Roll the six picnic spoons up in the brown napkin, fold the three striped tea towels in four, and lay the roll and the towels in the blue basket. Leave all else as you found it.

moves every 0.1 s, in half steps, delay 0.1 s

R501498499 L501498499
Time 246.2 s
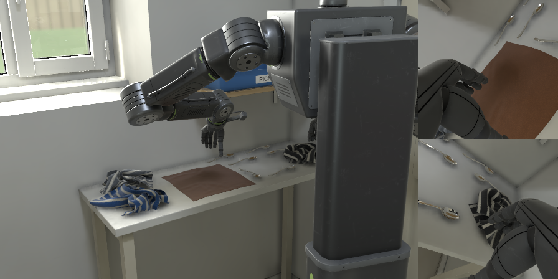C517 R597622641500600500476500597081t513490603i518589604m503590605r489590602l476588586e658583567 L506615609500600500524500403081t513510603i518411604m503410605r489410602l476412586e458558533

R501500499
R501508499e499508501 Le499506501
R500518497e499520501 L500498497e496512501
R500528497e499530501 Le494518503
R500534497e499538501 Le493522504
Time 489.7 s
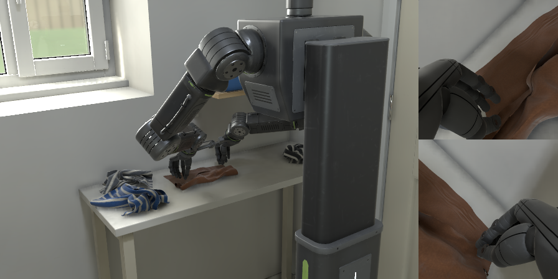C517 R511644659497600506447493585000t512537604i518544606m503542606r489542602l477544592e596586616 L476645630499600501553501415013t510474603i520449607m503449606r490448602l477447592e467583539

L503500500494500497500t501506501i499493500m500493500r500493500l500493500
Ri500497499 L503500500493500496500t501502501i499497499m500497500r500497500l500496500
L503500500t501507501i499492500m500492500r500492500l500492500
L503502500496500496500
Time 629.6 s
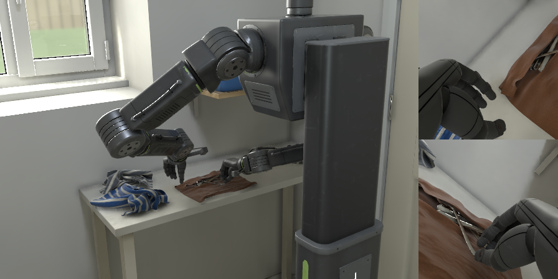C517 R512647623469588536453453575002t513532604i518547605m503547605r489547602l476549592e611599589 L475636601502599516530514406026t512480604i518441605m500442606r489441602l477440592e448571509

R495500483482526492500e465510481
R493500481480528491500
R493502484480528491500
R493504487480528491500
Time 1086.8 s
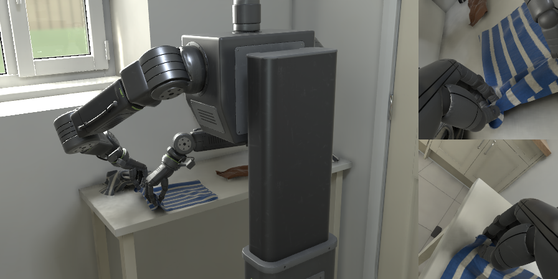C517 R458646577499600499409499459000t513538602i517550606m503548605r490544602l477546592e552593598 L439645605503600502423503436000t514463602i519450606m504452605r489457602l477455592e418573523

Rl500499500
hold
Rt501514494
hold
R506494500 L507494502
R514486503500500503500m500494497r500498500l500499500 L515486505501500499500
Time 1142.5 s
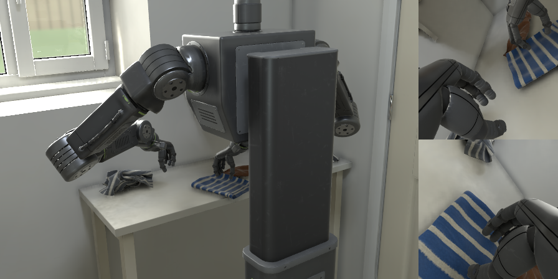C517 R511642618498600500420499560040t512513604i518565605m503565605r489566602l477568592e605587591 L465624599510598518454521414028t512481604i518440605m504440605r489440602l477438592e419583504

R489528494500506497500
R495526494
R497524497
R500522497
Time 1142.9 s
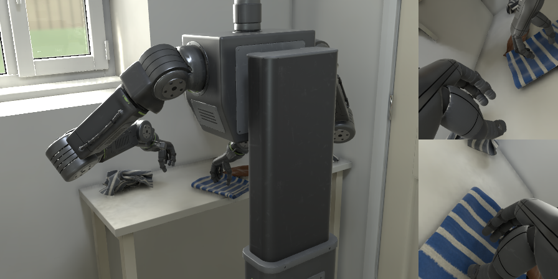C517 R509647617500600500422500563040t512513604i518565605m503565605r489566602l477568592e601591588 L465624599510598518454521414028t512481604i518440605m504440605r489440602l477438592e419583504

hold
R501506499
hold
hold
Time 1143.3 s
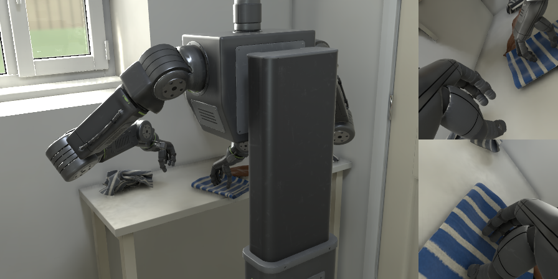C517 R509650617500600500422500563040t512513604i518565605m503565605r489566602l477568592e600592588 L465624599510598518454521414028t512481604i518440605m504440605r489440602l477438592e419583504

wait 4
R501498499
hold
hold
R501500499
hold
R501502499
R500504500
R499504499
R500504497
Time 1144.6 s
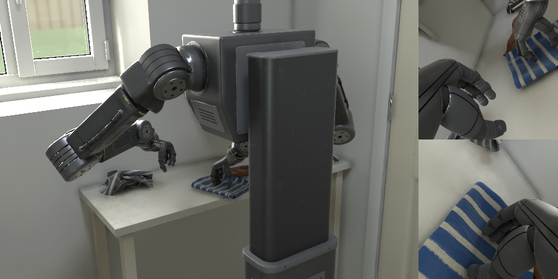C517 R510650617500600500422500563040t512513604i518565605m503565605r489566602l477568592e601592587 L465624599510598518454521414028t512481604i518440605m504440605r489440602l477438592e419583504

R500504497
R501504499
R496504498500502500500
R485504495500506500500
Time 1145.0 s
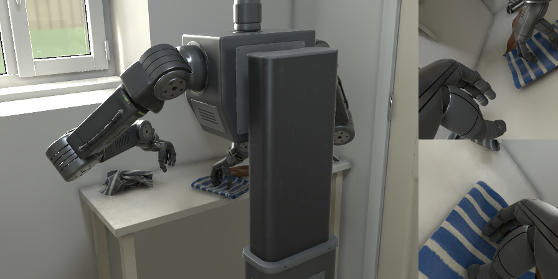C517 R510651617500600500422500563040t512513604i518565605m503565605r489566602l477568592e600592587 L465624599510598518454521414028t512481604i518440605m504440605r489440602l477438592e419583504

R475504494500510500500i500501500m500501500
R469502493500512500500t501501500
R466502493499512499500i500502500
R466502493500512500500m501502501
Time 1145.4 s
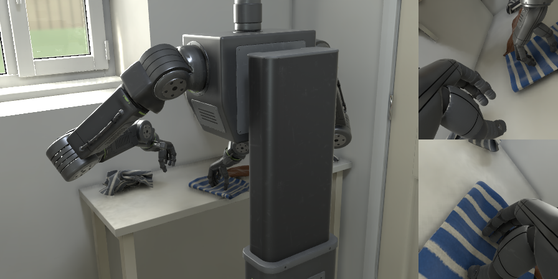C517 R505651616500600500426500567040t512512604i518565605m503565605r489566602l477568592e595596585 L465624599510598518454521414028t512481604i518440605m504440605r489440602l477438592e419583504

R466502493500512500500t502502500
R469502493500512500500
R469502496500510500500
R469502499500510500500
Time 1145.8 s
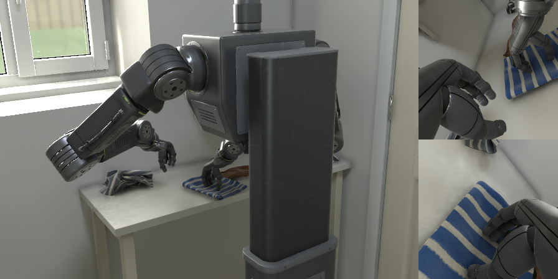C517 R500651616500600500430500571040t513513604i518566605m504566605r489566602l477568592e591598584 L465624599510598518454521414028t512481604i518440605m504440605r489440602l477438592e419583504

R470502506500510500500
R473502512500510500500
R474502516500510500500
R477502519500510500500m500502501
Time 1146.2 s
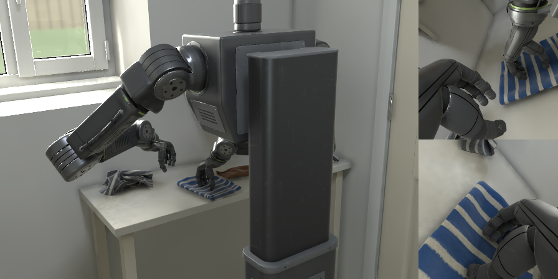C517 R495651617500600500434500575040t513513604i518566605m504565605r489566602l477568592e585601583 L465624599510598518454521414028t512481604i518440605m504440605r489440602l477438592e419583504

R477502522500510500500
R478502523500508500500i500501501m499502501
R478502523500508500500
R478504523500508500500t500501501
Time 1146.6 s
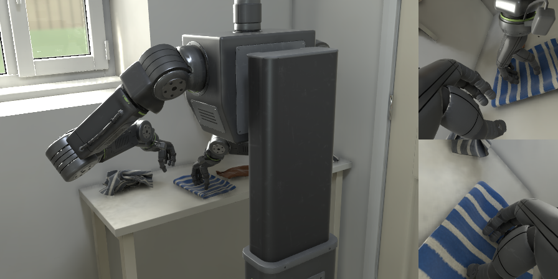C517 R491651620500600500439500579040t513513604i518566605m504565605r489566602l477568592e579602583 L465624599510598518454521414028t512481604i518440605m504440605r489440602l477438592e419583504

R478504523500508500500
R478502523500508500500
R479502525500508500500t500502500m500502500
R481504526i500501499
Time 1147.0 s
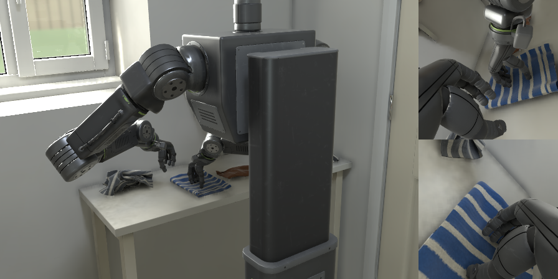C517 R487650624500600500442500582041t513512605i518565606m503565606r489566602l477568592e574602584 L465624599510598518454521414028t512481604i518440605m504440605r489440602l477438592e419583504

R484502526t500502499
R485502528500502500500
R485502528500502500500i500501500m501502500
R485502528
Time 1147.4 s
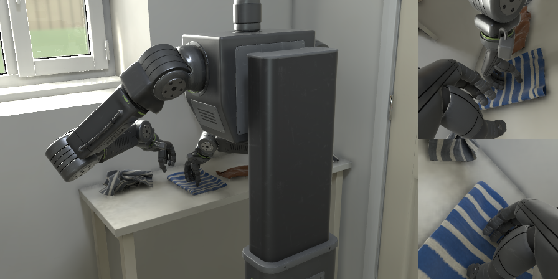C517 R484651629500600500444500583040t513513605i518566605m503566605r489566602l477568592e569602586 L465624599510598518454521414028t512481604i518440605m504440605r489440602l477438592e419583504

R485502528
R485502528500502500500
R484502529
R485502528t499501500m500501501
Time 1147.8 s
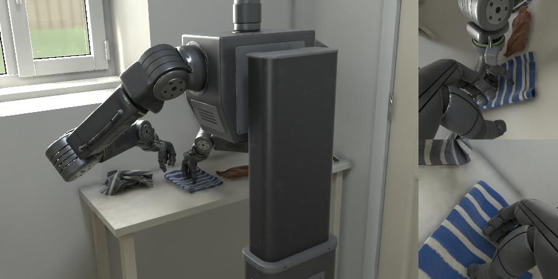C517 R481651634500600500445500584040t513513604i518566605m504566605r489566602l477568592e565600588 L465624599510598518454521414028t512481604i518440605m504440605r489440602l477438592e419583504

R485502528
R485502528500502500500
R485502528m499502501
R486502529t500501500
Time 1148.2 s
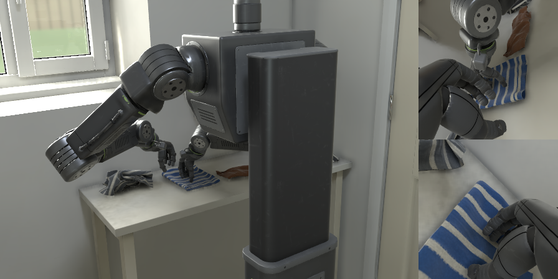C517 R478651639500600500446500584040t512513604i518566605m504566605r489566602l477568592e560599590 L465624599510598518454521414028t512481604i518440605m504440605r489440602l477438592e419583504

R486502529
R486502529i501501501
R484502529500502500500
R484502529t501501500
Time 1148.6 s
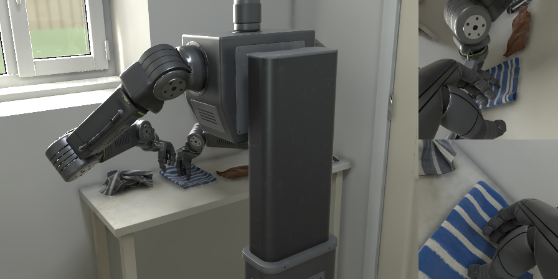C517 R475651644500600500446500584040t512513604i518566605m503566605r489566602l477568592e556597592 L465624599510598518454521414028t512481604i518440605m504440605r489440602l477438592e419583504

R488502522i500501500m500502501
R494504514
hold
hold
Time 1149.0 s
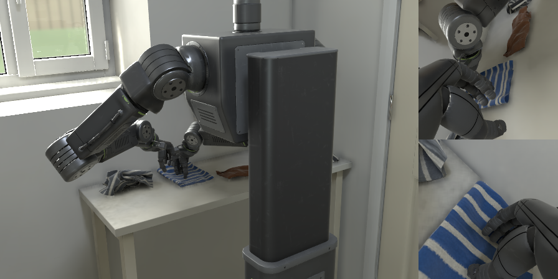C517 R472651648500600500447500585040t513513604i518565606m503565605r489566602l477568592e552595594 L465624599510598518454521414028t512481604i518440605m504440605r489440602l477438592e419583504

hold
R502494496503498500500t500502500i499500500m500501500r500499500l500499500 L486496497500494500500
R502486493503494500500t500501500r500498500 L468492492499488501500
R500478492504492502500t500508499i500495499m500497499r500493500l500493500 L454488489499484501500
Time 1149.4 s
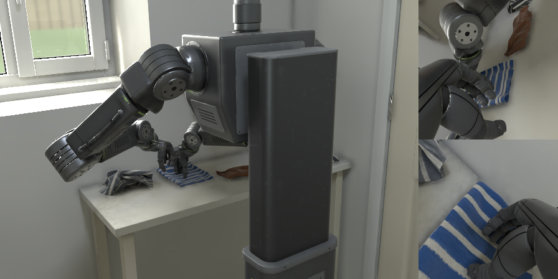C517 R472650648500600501446499584039t513514604i518565606m503566606r489566602l477568592e552595594 L464624598510598518455521413028t512481604i518440605m504440605r489440602l477438592e419582503

R500472492504492504500t501515498i500491499m500495499 L452486487499484501500
R499470490504492504500t501521495i500488498m500493498r500495500l500494500 L454486486499484501500
R499472490504490504500t500496501i500501501m500499501r500502500l500501500 L454486486499484501500
R500474492506490503500i500505501m500501501 L452486487499484501500
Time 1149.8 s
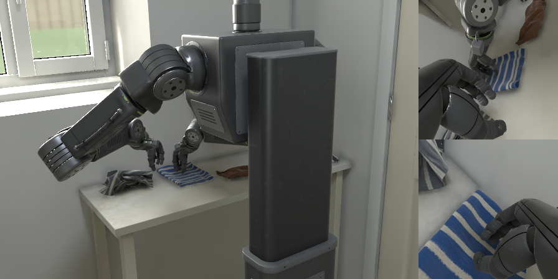C517 R472646647498600503442496582015t514530602i517555604m503560604r489559602l477561592e555595594 L455622596508598518464519409028t512481604i518440605m504440605r489440602l477438592e417580499

R500474492506492503500t499488503i500505501m500501501r500502500 L451486489499484501500
R497472489503492503500 L451488489499482501500
R495470486503490503500m500499500r500499500l500499500 L452488490497482503500
R489470480504486504500 L448490494497482503500
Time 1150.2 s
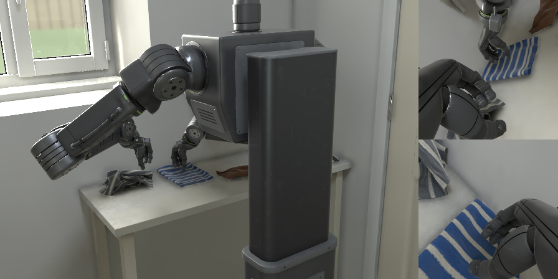C517 R471641645496600505438493578031t513518605i517561605m503561605r489562602l477563592e557596594 L447620594505598518473518405028t512481604i518440605m504440605r489440602l477438592e415578495

R484468474504480504500t500501500i500499500m500499500 L446492498499482501500
R478466465504476504500 L442496503499482501500
R473464460504472504500 L440498507497482500500
R472464455504472504500 L440498510497482500500
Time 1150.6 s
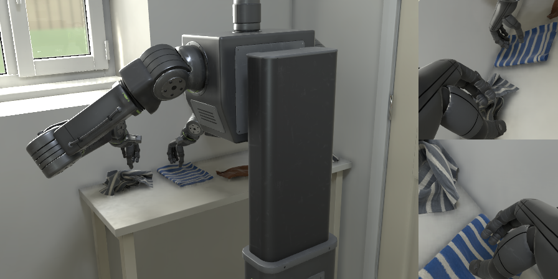C517 R468636641493599507429490570030t513518605i517560605m503560605r489561602l477562592e559595595 L437619594503599517483517403028t512481604i518440605m504440605r489440602l477438592e413576492

R472464455503470506500r500499500 L439498511497482500500
R470464454503470506500 L440498510499482501500
R470462454503470506500m500499500 L440498510499482501500
R470462454503472506500 L440498510499482501500
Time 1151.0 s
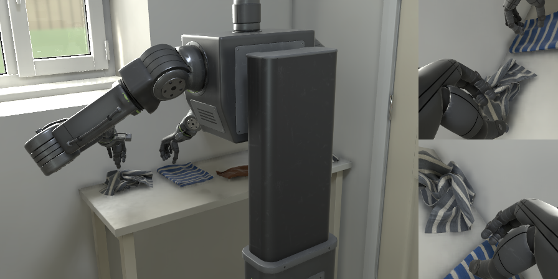C517 R463630633489599508419486556029t513518605i517560605m503560605r489560602l477562592e559595596 L426619596502599515494515401028t512481604i518440605m504440605r489440602l477438592e413574493

R473464457503474506500 L443498510499482501500
R481474468503480503500 L462498506499488501500
hold
L497498500
